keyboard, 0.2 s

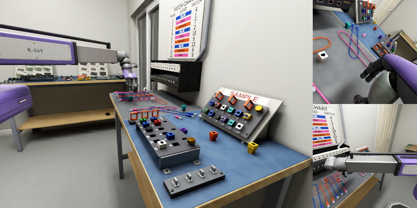R -146 193 937, 0 100 -1, 55 0 -83, 37, tips 15 22 122, 23 73 123, 6 74 122, -9 32 79, -18 32 70. Base. Camera 285, 0 29 96, 100 -2 0

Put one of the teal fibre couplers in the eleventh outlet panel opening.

> a16 f18 w35 q4
